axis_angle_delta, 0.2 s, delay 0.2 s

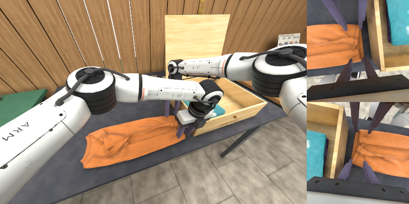R 541 -102 846, -19 0 -98, -31 95 6, 43. L 415 -144 847, 6 8 -100, 32 -95 -5, 41. Base. Head 0 42. Camera 154 0 1286, 74 0 -67, 0 -100 0

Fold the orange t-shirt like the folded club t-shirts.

right position: 0.1 0.0 -0.2; rotation: 0.14 -0.81 0.57 0.2
left position: 0.0 0.0 -0.2; rotation: -0.82 -0.56 -0.11 0.3
base: 0.0 0.0 0.0
head: 0.1 0.0
